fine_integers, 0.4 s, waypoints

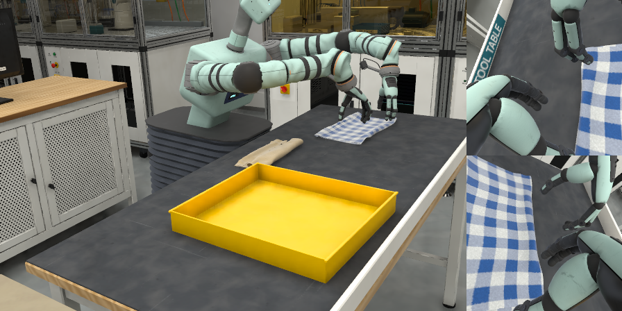R 623 -50 824, -18 -5 -98, 69 71 -17, 64, tips 13 1 105, 18 78 105, 3 78 105. L 686 64 824, -22 11 -97, -66 71 23, 63, tips 13 -1 104, 18 -77 106, 4 -77 105. Base. Camera 1235 -1557 1289, -55 76 -34, 82 57 -5
62302,-4974,82428,-11298,-27628,1805,6424,1262,81,10467,1783,7758,10521,311,7773,10501,68600,6443,82429,10910,-27504,-2798,6328,1312,-120,10419,1795,-7697,10550,359,-7719,10531,0,0,0

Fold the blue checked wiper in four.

58206,-4980,82476,-5389,-30385,376,6436,1266,20,10464,1817,7682,10573,309,7778,10496,66268,305,82399,5001,-30081,-1410,6364,1317,-116,10419,1800,-7717,10549,384,-7764,10526,-2,1,0
